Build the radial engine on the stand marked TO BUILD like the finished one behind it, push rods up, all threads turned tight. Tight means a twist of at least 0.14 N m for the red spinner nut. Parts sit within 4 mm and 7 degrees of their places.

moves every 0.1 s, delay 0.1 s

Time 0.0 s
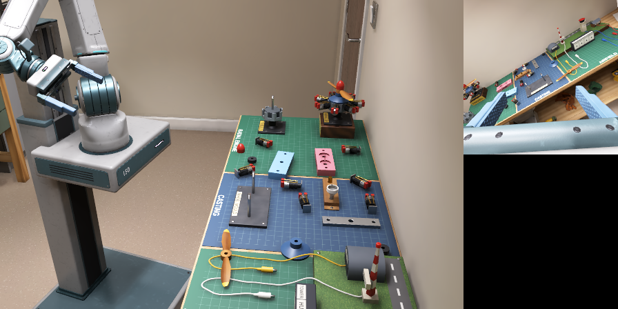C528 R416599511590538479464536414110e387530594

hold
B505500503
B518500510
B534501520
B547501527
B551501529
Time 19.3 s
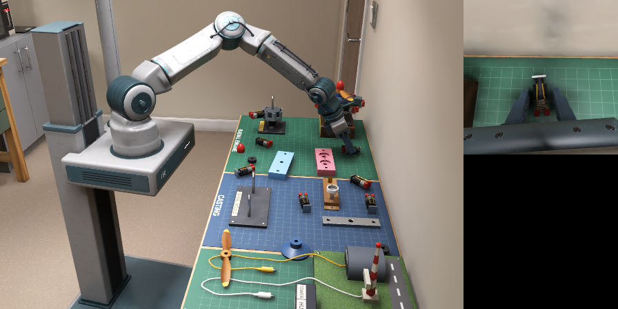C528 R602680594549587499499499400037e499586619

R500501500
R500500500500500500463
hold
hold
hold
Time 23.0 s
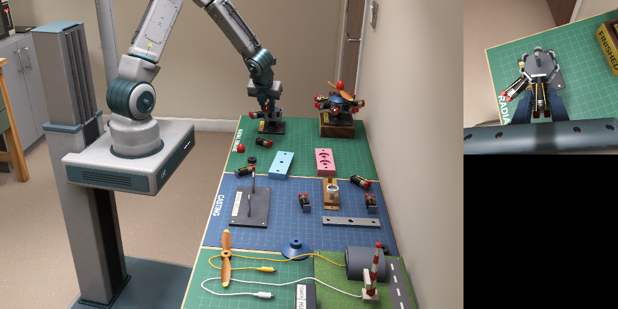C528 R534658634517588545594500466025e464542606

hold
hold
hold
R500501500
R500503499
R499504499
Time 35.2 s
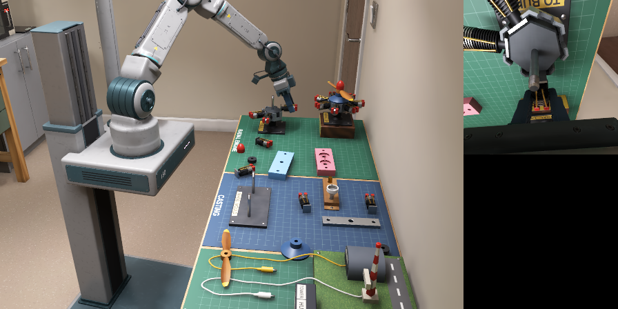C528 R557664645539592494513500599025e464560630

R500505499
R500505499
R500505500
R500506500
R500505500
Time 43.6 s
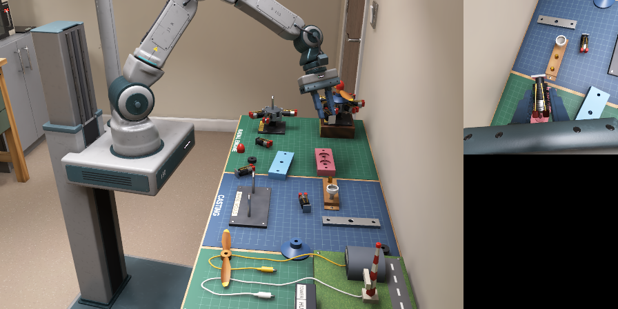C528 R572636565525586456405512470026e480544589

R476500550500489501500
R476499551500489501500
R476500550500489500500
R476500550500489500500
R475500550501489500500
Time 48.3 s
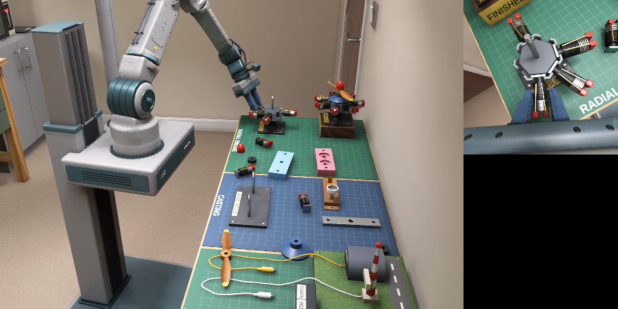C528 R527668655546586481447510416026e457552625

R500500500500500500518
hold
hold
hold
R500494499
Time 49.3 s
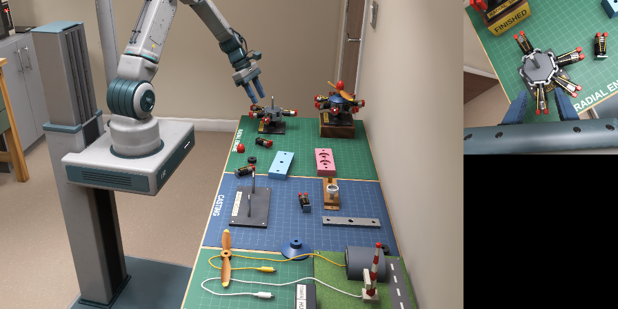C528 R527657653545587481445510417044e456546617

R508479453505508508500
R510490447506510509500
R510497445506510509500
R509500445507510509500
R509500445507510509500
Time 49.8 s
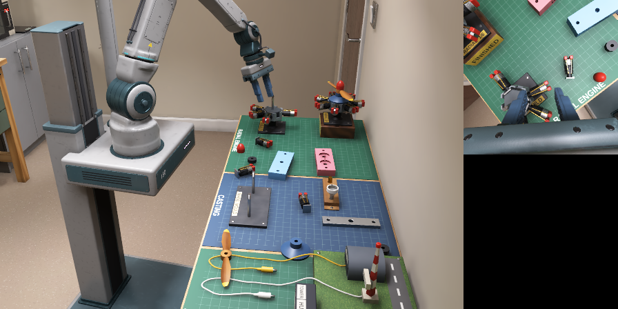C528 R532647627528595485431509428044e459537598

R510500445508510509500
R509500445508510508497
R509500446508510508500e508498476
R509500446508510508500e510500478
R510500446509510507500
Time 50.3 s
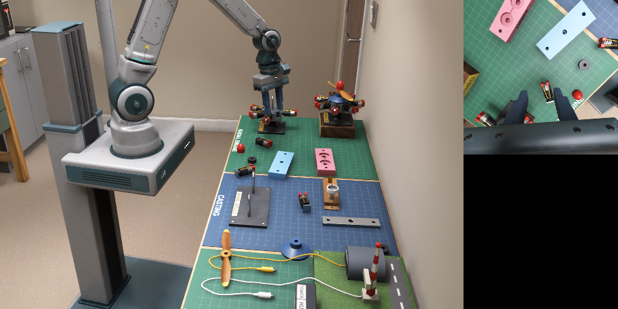C528 R537647598511599495418506443041e464534582

R510500445509510507500
R509500446509510507500
R510500447509510506500
R510500446510510505500
R510500445510510505500
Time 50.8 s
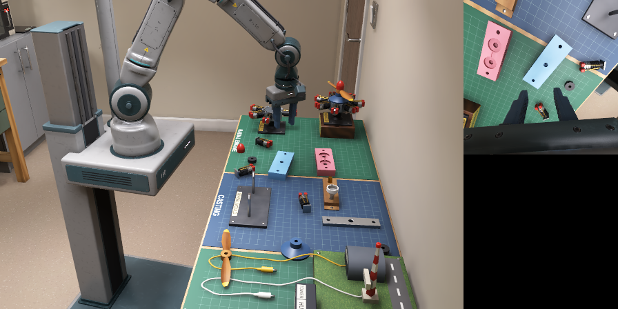C528 R543647570499599511409504459041e471536569

R510500446510511505500
R510500447510511505500e519515473
R509500446511511504500e520517471
R510501447511510503497
R510504447511510503500
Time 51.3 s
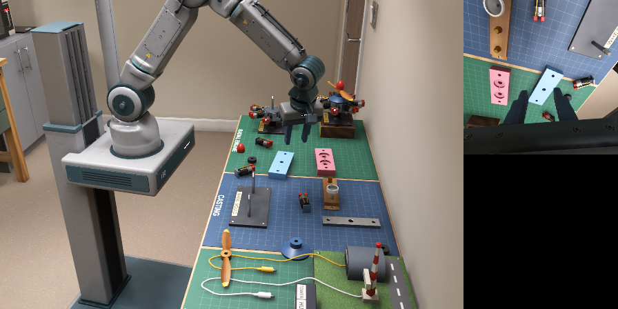C528 R547647544495596529403502476041e482543554

R509512453509509502500
R507523461508508502500
R505531473506506501500
R503536484
R501533494501501500500
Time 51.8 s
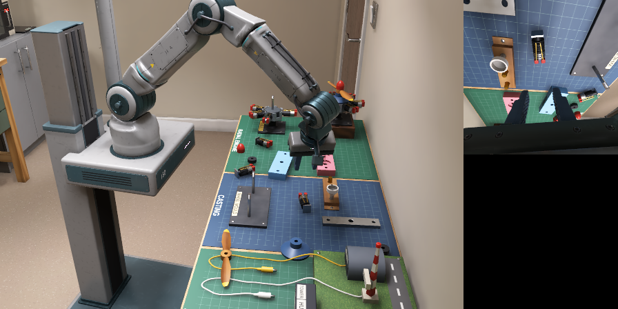C528 R552658521496589545400500492038e492556537

R501527499
R500518499
R500508500
hold
hold
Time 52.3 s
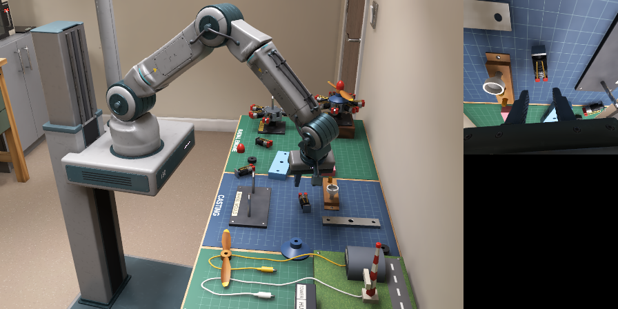C528 R552668520496589545400500492038e496563533

hold
R499509499
R498519498
R498525498e509512498
R499523499499500500500e509512499
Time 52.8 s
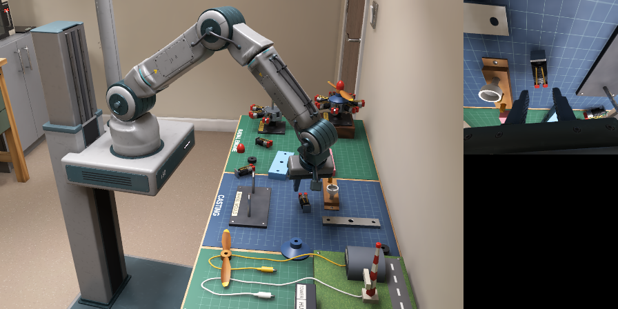C528 R552673520496589545400500492038e497564532

R500520500
R499516499
R500509499
R500503500
hold
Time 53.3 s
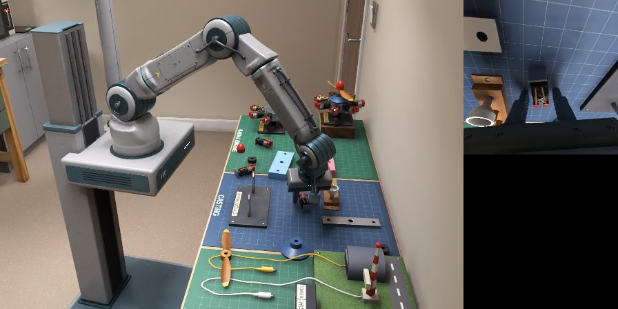C528 R552681520496589545400500492038e500569531

R500500500500500500463
hold
hold
hold
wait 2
R500489500
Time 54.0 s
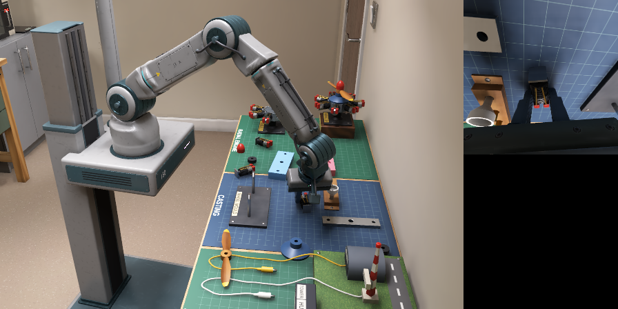C528 R552681520496589545400500492025e500569531

R500476500
R499462500
R499453501
R500447505e484474515
R499446511e484474518
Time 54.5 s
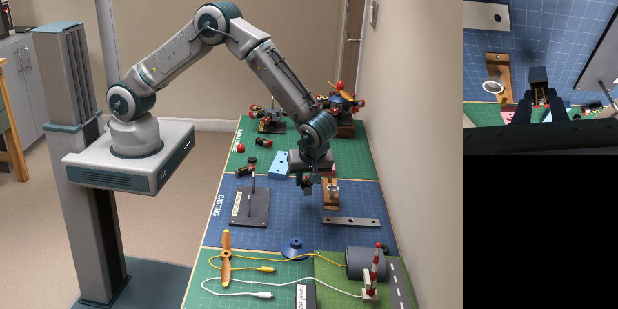C528 R552664520497590544400500492025e495561533

R498450522
R497456532500499501500
R496467543
R496478551
R495488555
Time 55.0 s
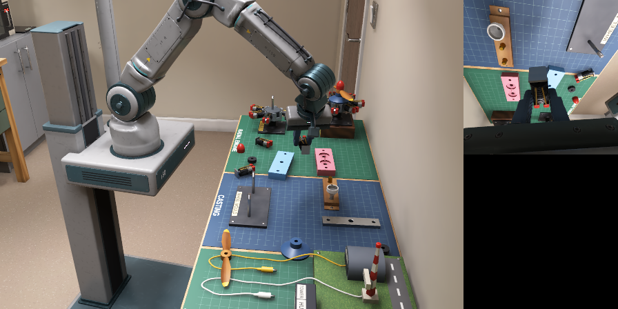C528 R550642536496590544400499492025e485548544

R495494556
R495498557
R495500557
R495500557e492492523
R495500557e492493523
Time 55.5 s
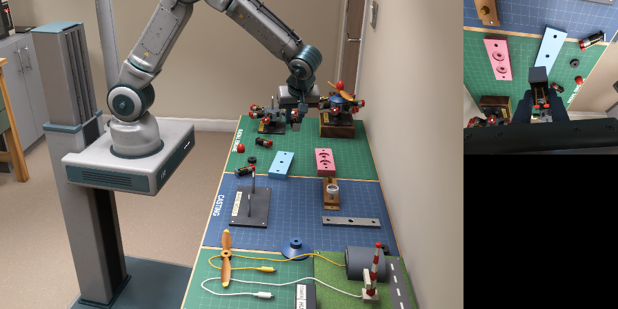C528 R547640565496589544400499492025e478540556

R495500557501499500500e493494520
R495500557
R495499557
R495499557
R495499556
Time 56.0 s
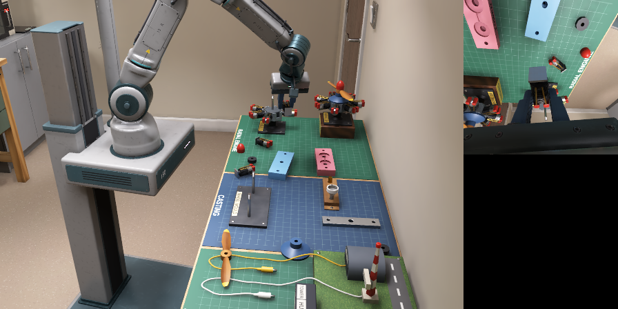C528 R544640595495589545400499491025e474538567

R495500556
R495500556
R495500557
R495499557
R495499557e502505524
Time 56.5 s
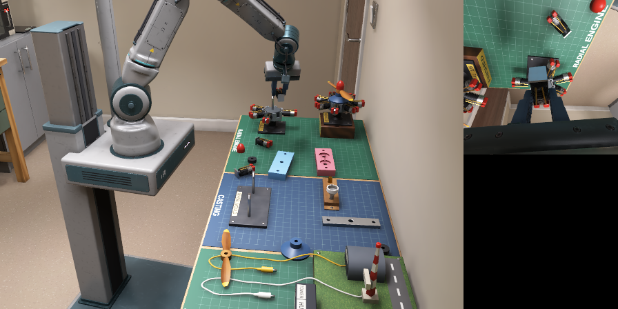C528 R541640625495589545400499491025e474538576

R496500556
R496501556
R496502555
R495506553
R496516544
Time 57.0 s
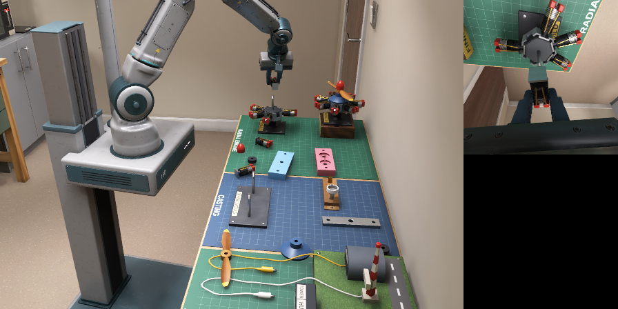C528 R538640655495589545400499491025e476542588

R497526532501499499500
R499531519
R499531509
R500527503
R499522500e507509507
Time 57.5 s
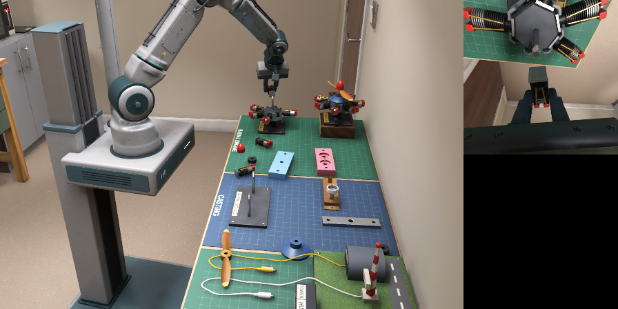C528 R537655667495589545401500490025e483549597

R499512499e503505505
hold
R501499499
hold
hold
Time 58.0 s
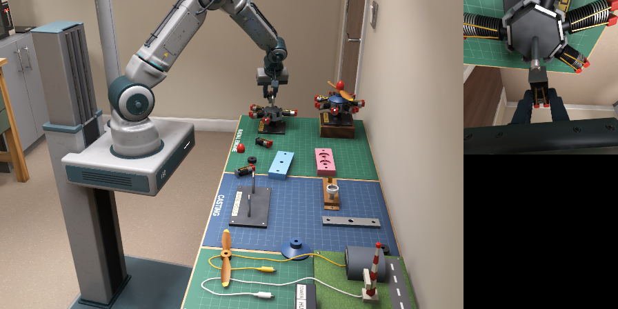C528 R537659667495589546401500490025e485552599

hold
R500501499
R499503499
R499504498499501500500
R499504498
R500504499
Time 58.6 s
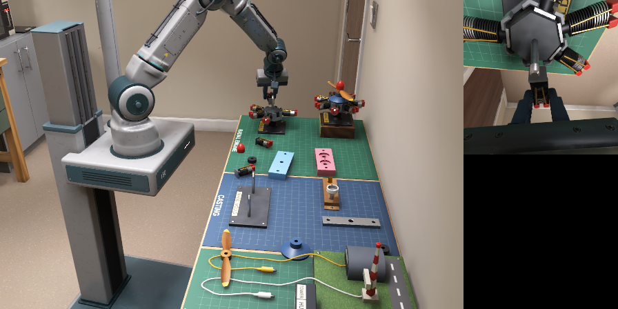C528 R537660667496589545400500491025e485552599

R500505500
R500505500
R500505500
R500505499
R500505500
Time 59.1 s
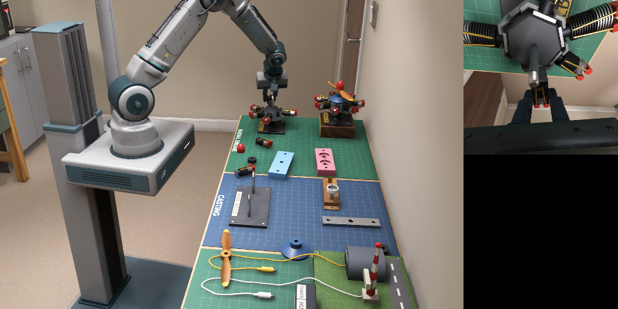C528 R537663667496589545400500491025e486553599

R500505500
R500505500
R500505500
R499505500
R499505500
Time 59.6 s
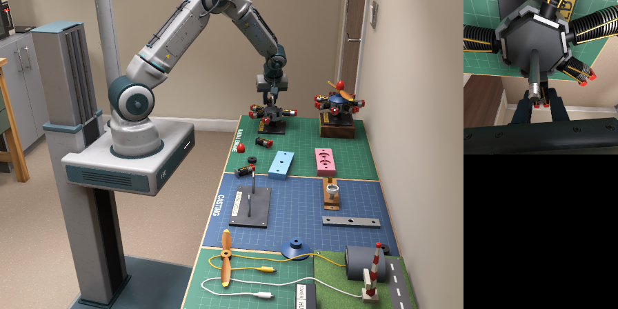C528 R537666667496589545400500491025e487554600

R500505500
R500505500
R500505500
R500504500
hold
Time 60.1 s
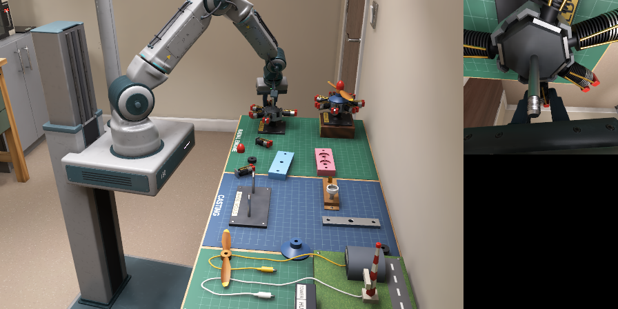C528 R537668667496589545400500491025e489556600

hold
hold
R500500500500500500518
hold
hold
hold
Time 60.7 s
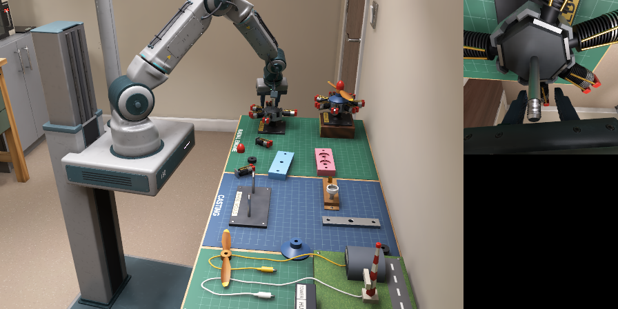C528 R537669667496589545400500491043e489556600

R499494499
R499484499
R499471497500501500500
R499460493500502500500
R496456484498505500500
R493459471496509500500
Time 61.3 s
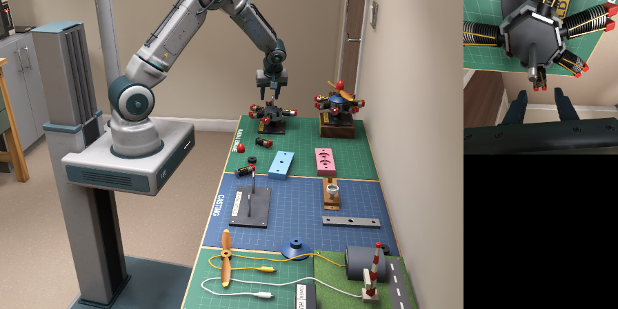C528 R537658666497589545400500492043e484550597

R490469459495513501500
R488481449494516501500
R487491445493518501500e467479486
R486497445492518502500
R487500446492518502497
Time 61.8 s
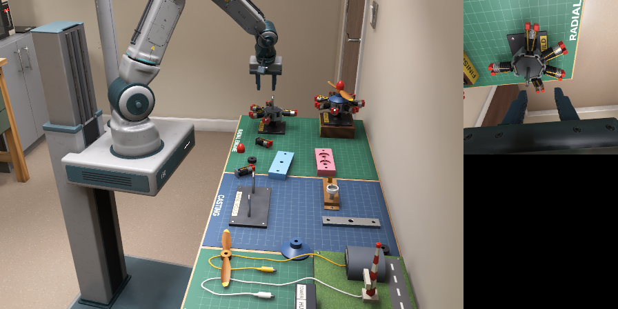C528 R532644644506593536401500516043e466536588

R487502445493518502500
R486501444493518503500
R487500444493518503500
R487500445493518504500
R487501445494518504500
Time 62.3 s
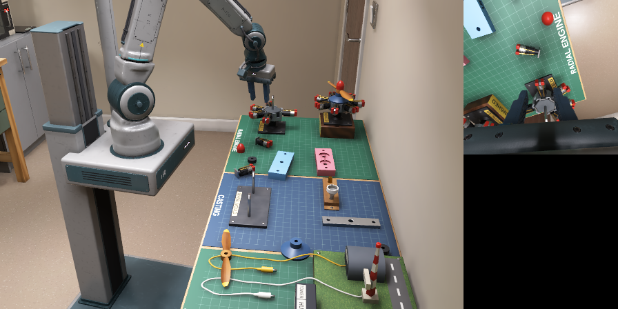C528 R526644618511597523410500545040e454530580

R487501445494518505500
R487500445494518505500
R486500445494518505500
R486502445495518506500
R487506447496517506500
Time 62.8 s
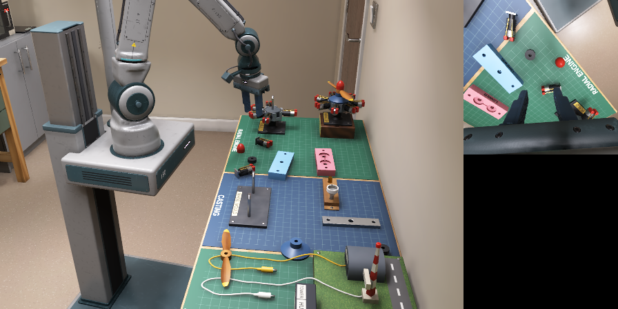C528 R518644586509599508432500574040e447528573

R488514451496516505500
R490524460496513504497
R493532471497510504500e529508509
R496536482499506503500
R497536491499503501500
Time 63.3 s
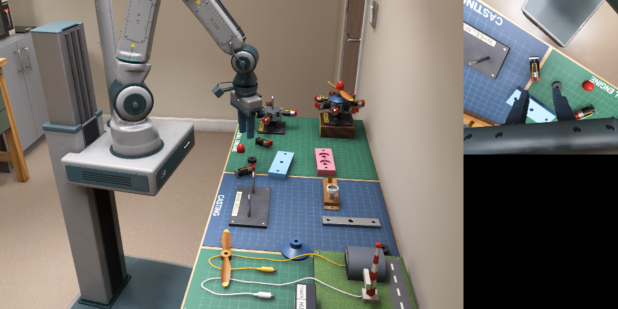C528 R513651564502600501452500588037e454529572

R498533495
R500527498
R500517500500500500500
R499507501
hold
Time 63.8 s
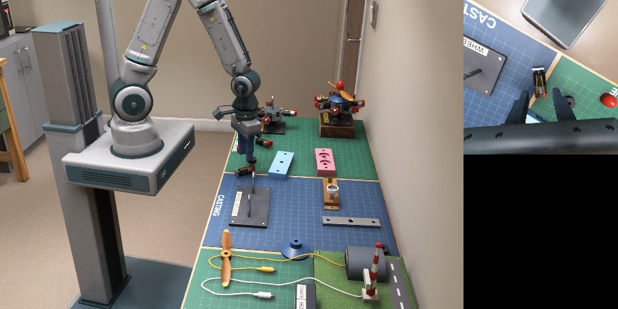C528 R513668560500600500456500590037e468535575

R500500500
hold
R500505499
R500513499
R500521499
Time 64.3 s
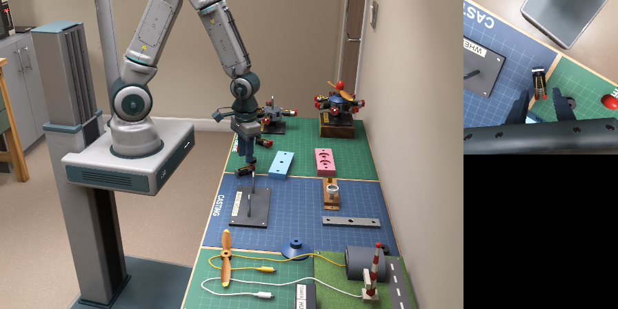C528 R512670560500600500456500590037e469535575

R500523499
R500522499500499500500
R500518500
R500512500
R500505500
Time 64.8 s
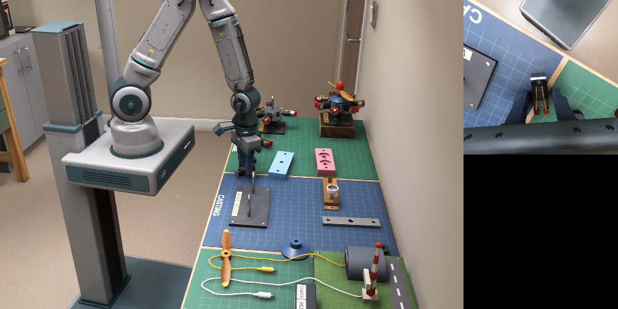C528 R512680560500600500455500589037e479541573

hold
R500500500
R500500500500500500463
hold
hold
hold
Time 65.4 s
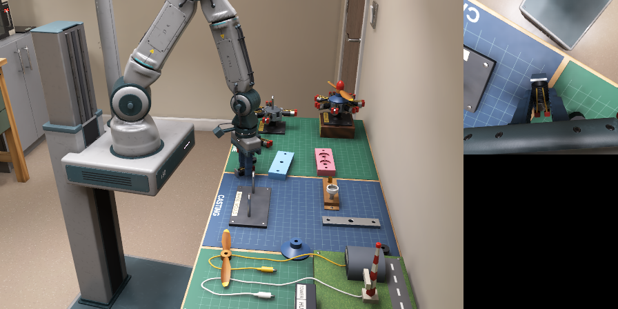C528 R512682560500600500455500589025e481542572

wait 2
R500490500
R500478500
R499465500
R500457500
R501451501
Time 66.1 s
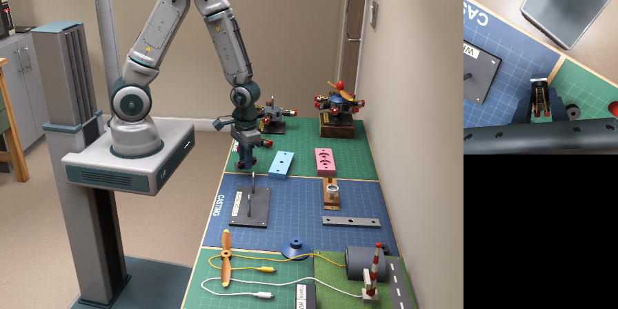C528 R512674560500600500455500589025e473537574

R502448504
R504448511500499500500
R507451518500498500500
R512459528500497501500
R516467538500497501500
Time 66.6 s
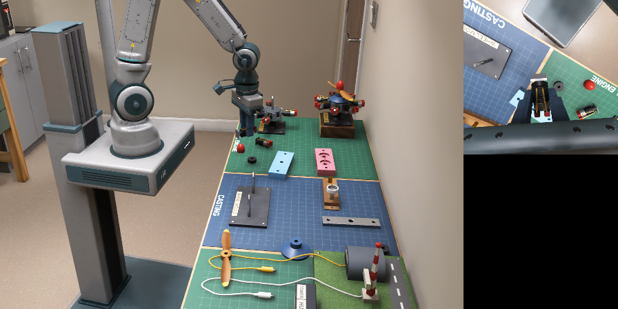C528 R514647564500600500454500589025e449528571

R519478545500496500500
R519488549500496500500
R520495550501495500500e515506521
R521499551501495500500
R520500551501495500500
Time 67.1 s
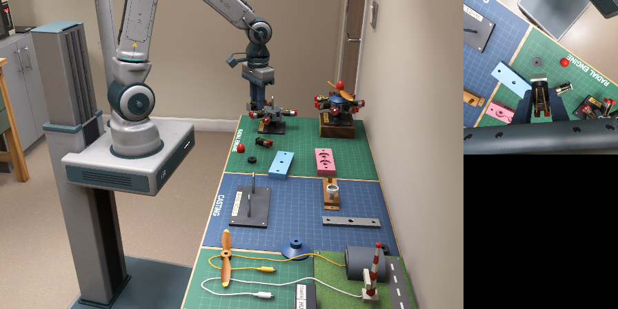C528 R522636584500600499449500586025e450529577

R520500550500495500500
R520500550500496500500
R521500551501496499500
R520500551501495499500
R520500550501495500500
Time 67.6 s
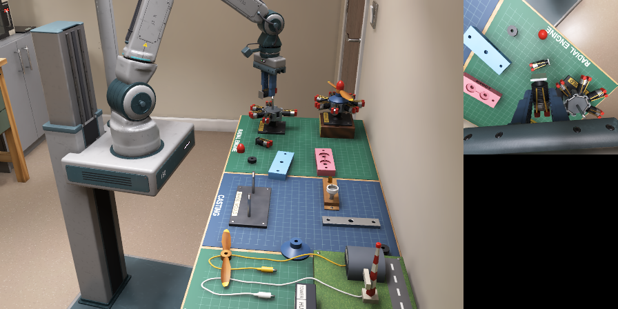C528 R533636614500600499441500581025e460535590

R520500550500495500500
R521501550500496500500e519520529
R521502550501496499500e519522530
R520505548501496499500
R517513542500496500500
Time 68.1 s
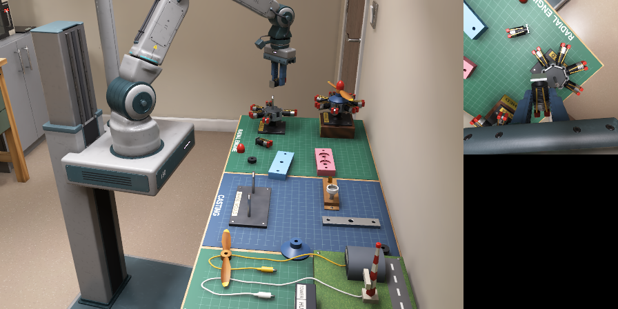C528 R543637641500600500435500576025e471545604

R514521535500496500500
R510528525
R507531516
R504531508
R502529504501499500500
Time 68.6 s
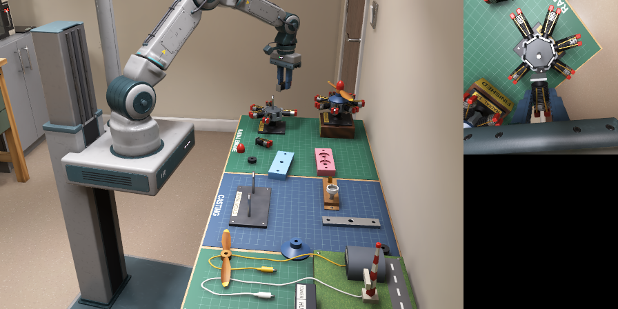C528 R550648657500600499431500572025e479557615

R500525501
R500520499
R500511499
hold
R499500500
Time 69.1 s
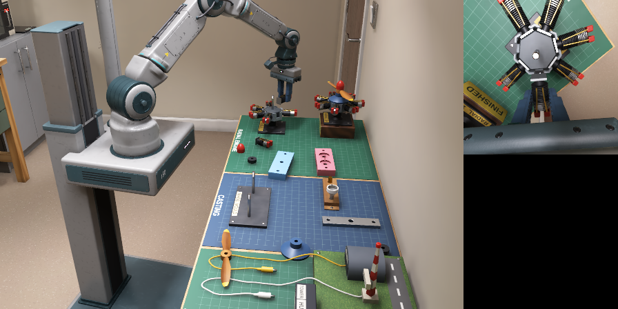C528 R550660658500600500430500571025e483562617

hold
hold
hold
R500500499
R499502499
R499503498499500500500
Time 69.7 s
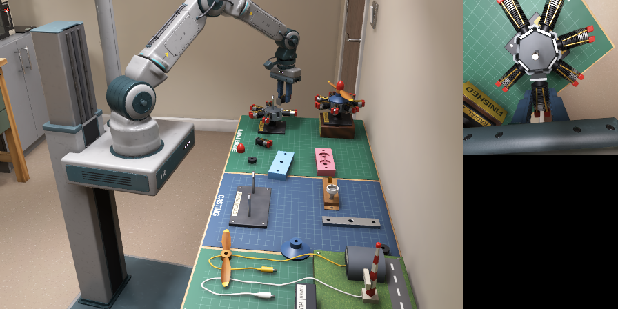C528 R550660658500600500430500571025e483562617

R499503499
R500503499
R500504499
R500505499
R500505500
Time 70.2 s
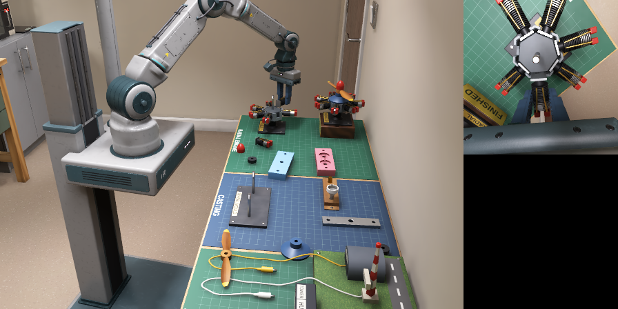C528 R550662658500600499430500571025e483562618

R500505500
R500505500
R500505500
R499505500
R499505500
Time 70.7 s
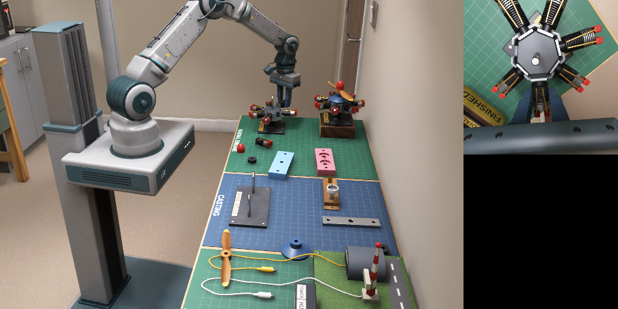C528 R550665658500600499430500571025e484564618

R500505500
R500505500
R500505500
R500505500
R500505500
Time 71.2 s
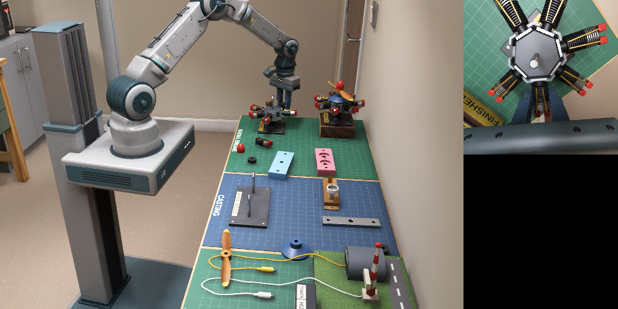C528 R550668658500600499430500571025e484565619

R500504500
hold
hold
R500500500500500499518
hold
hold
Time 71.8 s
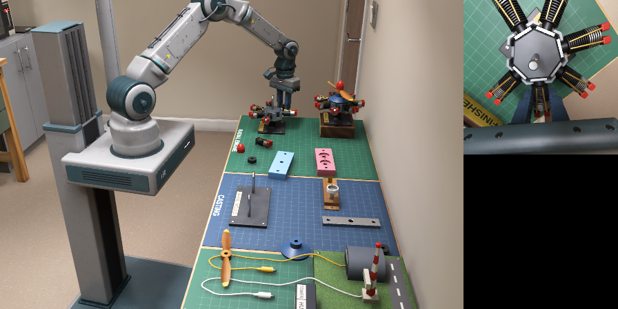C528 R550669658500600499430501571026e485565619

R500500499
R500498499
R500490500
R500478500500501500500e493492498
R499465498500502500500e489485495
